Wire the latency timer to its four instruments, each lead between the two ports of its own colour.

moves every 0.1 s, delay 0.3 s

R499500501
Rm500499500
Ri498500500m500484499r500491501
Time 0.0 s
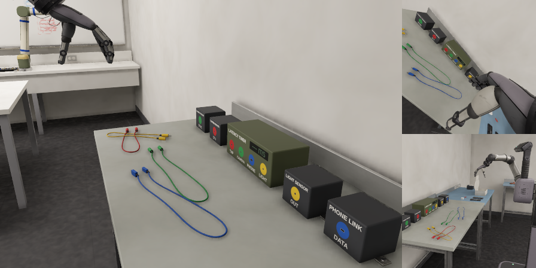C520 R436518432500600500596500529081t513490603i518589604m503590605r489590602e395478351

Ri496500500m500463488r500464495
Ri496500500m501453468r502446473
Ri497500500m502465463r502457456
Rr502480461
Rr501497479
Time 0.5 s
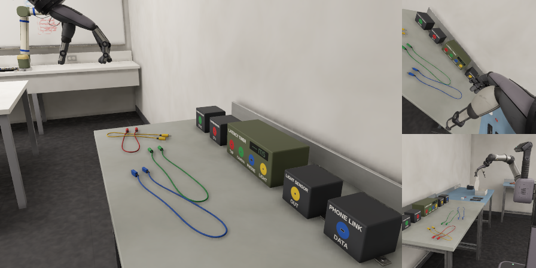C520 R436518432500600500596500529068t513490603i514589604m504552593r489553596e395478351

Rm500499494
Rm500500496r500500497
Rm500500497 B503499500
B510497501
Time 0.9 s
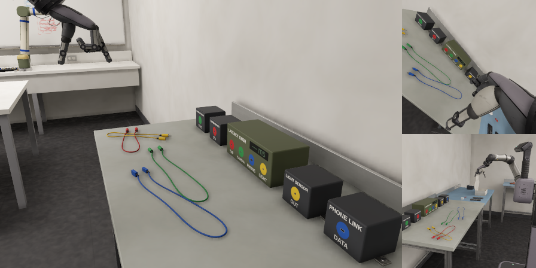C520 R436518432500600500596500529061t513489603i513589604m505537566r492533557e395478351

B521495502
B531492504
B541490505
R504501501 B549488505
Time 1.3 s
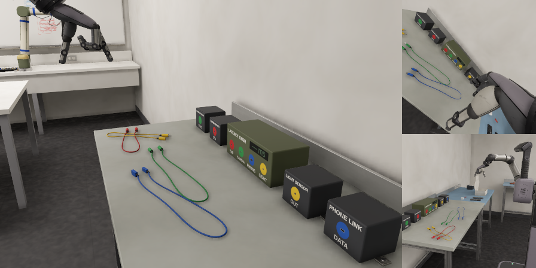C520 R439517432501600500596499530061t513489603i513589604m505537563r492533556e400478351

B555486505
B560484506
B564484507
B566484507
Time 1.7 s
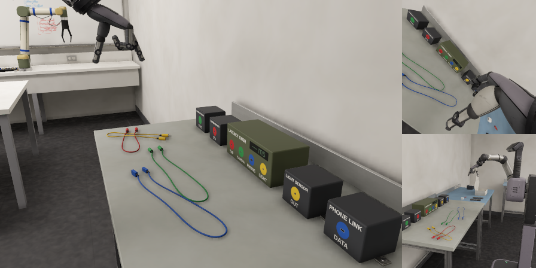C520 R460518435500600500595500531061t513489603i513589604m505537563r492533556e421478353

B566484507
B564484507
B560485507
B556486506
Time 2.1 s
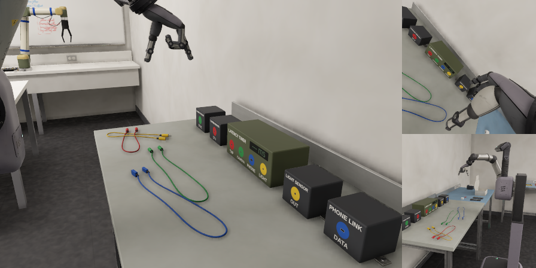C520 R489518439500600500594500533061t513489603i513589604m505537563r492533556e451478357

B550487505
B542489504
B532491504
B523494503
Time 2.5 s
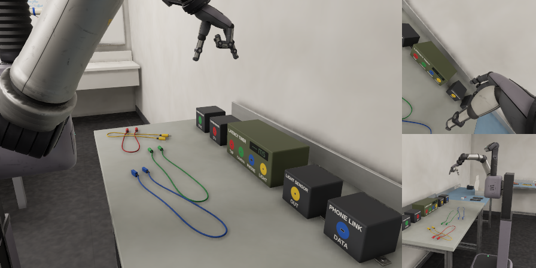C520 R514518444500600500594500535061t513489603i513589604m505537563r492533556e477478361

B513497501
hold
hold
hold
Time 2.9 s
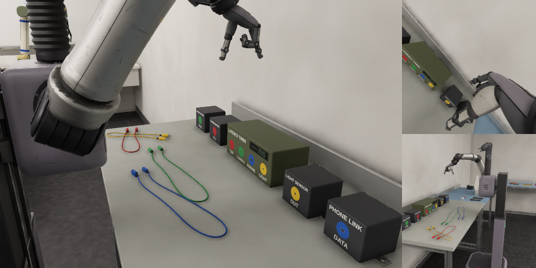C520 R524518446500600500594500535061t513489603i513589604m505537563r492533556e489478362

hold
hold
hold
hold
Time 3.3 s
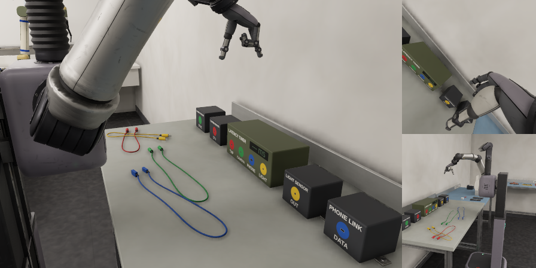C520 R523517446500600500594500535061t513489603i513589604m505537563r492533556e488478362

hold
R494506503501499500500t500507501i500493501
R489513507502498500500t500510499i500489497
R480525512503497500500t500511495i500487491
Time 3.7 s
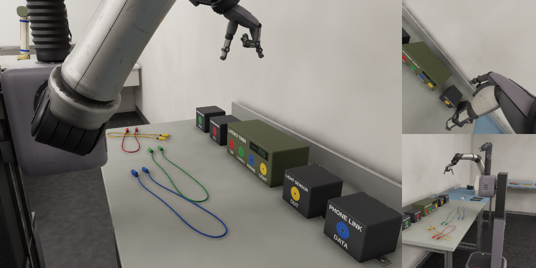C520 R524518446500600500594500535061t513489603i513589604m505537563r492533556e489478362

R471535516505496499500t500512489i500488487
R464544520506494499500t500511488i500490490
R460550523507493499500t501511491i501490495
R457553524507493500500t501511496i501490499
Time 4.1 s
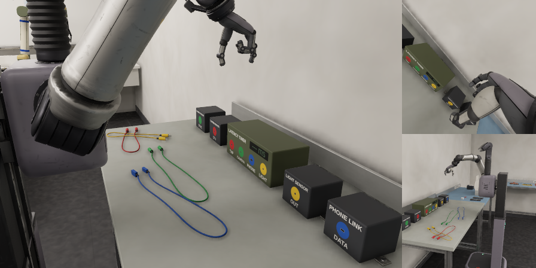C520 R519524449500600503593499538039t513503599i513572596m505537563r492533556e489478363

R456555525508493501500t501510498i501489500
R456555524508493501500t501510500i501495500
R456555524508493501500t500505500i500499500
R456555524508493501500t500501499i501495498m500500499r500501499
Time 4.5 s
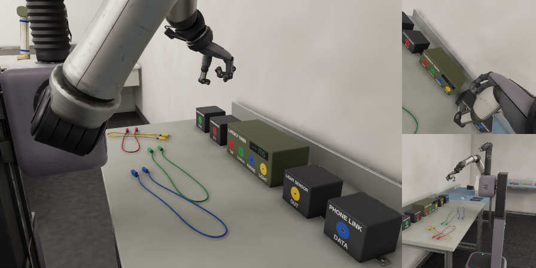C520 R506541456501599511589494544019t514517591i514560592m505537563r492533556e489478368

R456555525508493501500t499496500i500498500r500501500
R456555525508493501500t500501500i500498500
R456555524508494501500t500503499i500496499
R456555524508494502500t501514495i502487494m500500498r500500498
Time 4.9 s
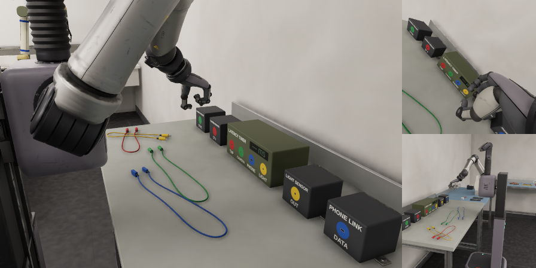C520 R492559465499598520586491550013t514521590i515555591m505536562r491534555e489478382

R456554524508494502500t500502499i500498499m500500501r500499500
R457554525508493502500t500499501i499505502
R457554525508493502500r500500501e506555556
R459551523508494502500e513567547
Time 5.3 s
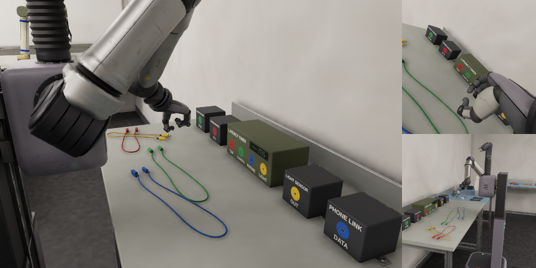C520 R478577473496596527582487555001t514528588i516547588m505536561r492534554e491486402

R462546521507495502500e518574535
R470536516506496501500e514567524
R478526511504497501500e511553513
R487515506e507533506
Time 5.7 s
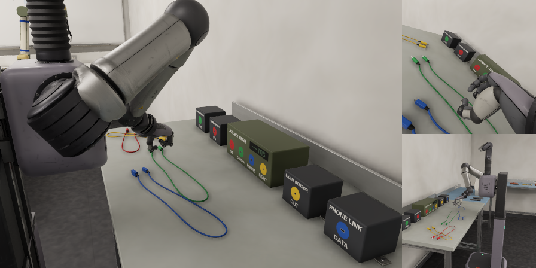C520 R465594481492593535579484560009t514524590i514555592m505536563r491534555e494506418

hold
hold
hold
R500500500
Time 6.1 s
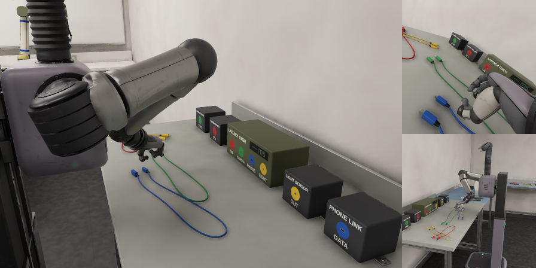C520 R459600484490592538577483561009t514524590i514555592m505536563r491534555e497519422

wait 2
R498506502e502511501
R497513505e503523502
R495520507501499500500e504535502
R494524508e503539502
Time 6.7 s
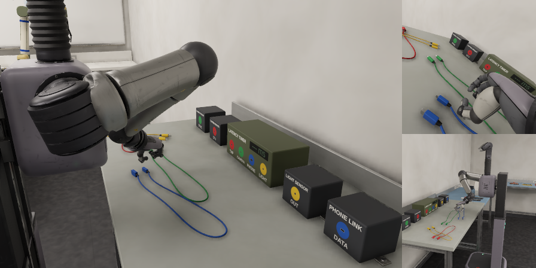C520 R459601484490592538577483561009t514524590i514555592m505536563r491534555e497520422

R494523507e503535502
R495520505e501530500
R497517503e502525498
R498516501e502522497
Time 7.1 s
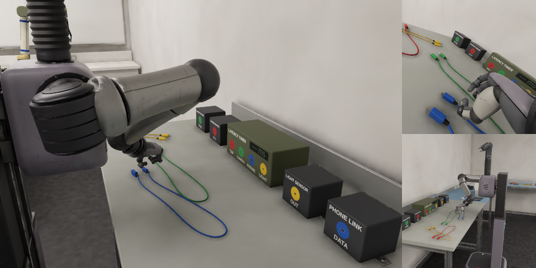C520 R458608486490592538577482562009t514524590i514555592m505536563r491534555e498531422

R500514501e502521496
R500513500t500504500i500496500e502518496
Ri501495500e501513497
Ri501495500
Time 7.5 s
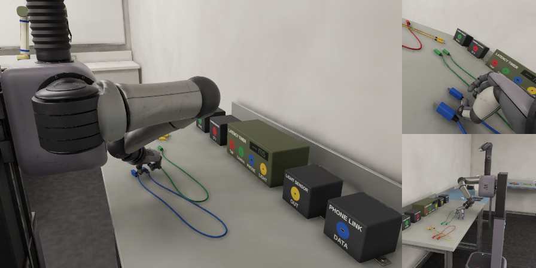C520 R457613487490592538577482562009t514524590i514555592m505536563r491534555e498539422

Rt501502500i501495500
R500501500t500501500i500495500
Rt500501500i500495500
Rt500502501i501495500
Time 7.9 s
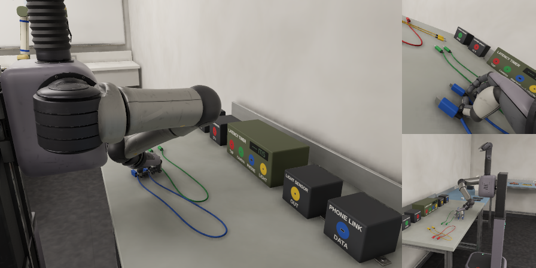C520 R457615487490592538577482562003t514528590i515550592m505536563r491534555e499542421

Rt500503501i501495500
Rt500504501i500500499
Rt500502499i500497498
Rt500506496i501492495m500500498r500500498
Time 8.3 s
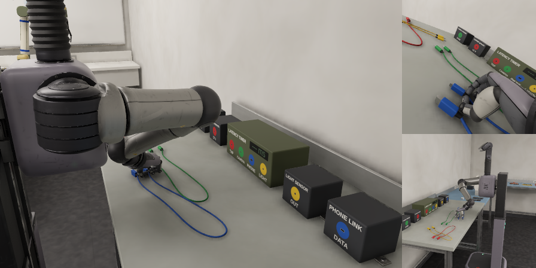C520 R457615487490592539577482562000t515530590i516545593m505536563r491534555e499542421

Rt501509494i502488493m500500497
R500499500t501510495r500500497
R499492500t501507497i502492496m500500497e503503496
R500484500t500504498i500495497r500500498e508502491
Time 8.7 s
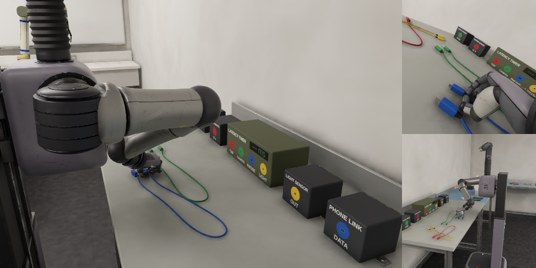C520 R457616487490592538577482562000t515530590i516544592m505536561r491534554e499543421

R501475498m500500497r500500498e510498489
R504468495r500500498
R511462488497503501500m500500497r500500498
R520460480494506503500
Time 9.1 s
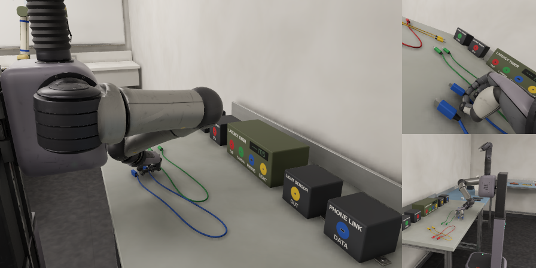C520 R457612487490592538577482562000t515530590i516544592m505536558r492534551e500543419

R530468468490513508500i501495497m500500498r500501498
R539479459486519512500
R545489453484524516500t500506497i501494496m500501498r500501498e524481453
R547495451483526518500t501507497i502493496e525487445
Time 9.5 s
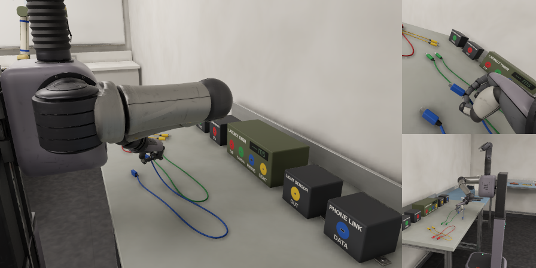C520 R462600481489593534581488558000t515530590i516544592m505537555r492534549e506535412

R548497450485527520500t501508496i502492495r500501499
R548498449486528522500t501509496i501491495
R548498448489529524500t501511495i499491494
R548498448491529525500i502490494
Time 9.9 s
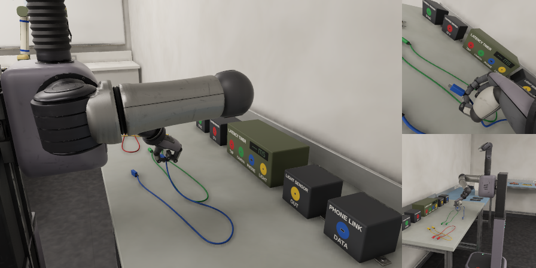C520 R477597465479595522593513533000t515530590i519543591m505537553r491535547e514531395

R548498448494530526500i502490493
R549499447496530526500t502510495i502490494e494508423
R549499446499530526500t501507497i501493496
R548500446501531526500t501505498i501495497
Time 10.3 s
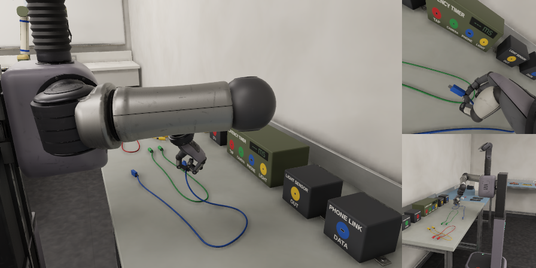C520 R493597448460589522591541500000t514530590i516543592m505537553r491536547e518530371

R548500446504531526500
R547500445506532526500
R547500445509532525500
R546500445511533523500
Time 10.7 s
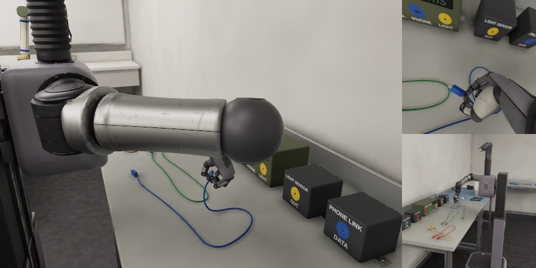C520 R508596431446574539570566472000t514530591i516544592m505537553r491536547e513533347

R545500445514534522500
R545500446516534521500t501506497i501494496
R544500446518535519500i501494497
R543501446519535517500
